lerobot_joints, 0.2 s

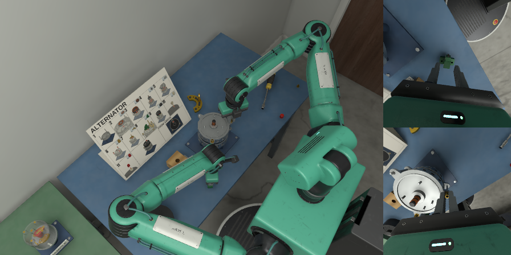R joints 115 55 -109 130 102 -82 -73, 431 -223 166, 0 0 -100, -56 -83 0, 9. L joints 98 18 -107 125 -92 75 -36, 378 9 59, 0 1 -100, -61 79 1, 36. Torso joints 585. Camera 146 429 1306, 30 -40 -87, -82 -58 -2
{"right_j1.pos": 114.8, "right_j2.pos": 54.7, "right_j3.pos": -109.3, "right_j4.pos": 130.2, "right_j5.pos": 101.6, "right_j6.pos": -81.9, "right_j7.pos": -73.5, "right_grip.pos": 8, "left_j1.pos": 97.6, "left_j2.pos": 18.0, "left_j3.pos": -106.7, "left_j4.pos": 124.8, "left_j5.pos": -92.2, "left_j6.pos": 74.8, "left_j7.pos": -36.4, "left_grip.pos": 33, "t1.pos": 585.4}

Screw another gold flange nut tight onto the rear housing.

{"right_j1.pos": 116.4, "right_j2.pos": 54.4, "right_j3.pos": -111.1, "right_j4.pos": 130.2, "right_j5.pos": 102.0, "right_j6.pos": -80.8, "right_j7.pos": -45.2, "right_grip.pos": 0, "left_j1.pos": 97.6, "left_j2.pos": 18.0, "left_j3.pos": -106.6, "left_j4.pos": 124.9, "left_j5.pos": -92.2, "left_j6.pos": 74.8, "left_j7.pos": -36.4, "left_grip.pos": 33, "t1.pos": 585.0}
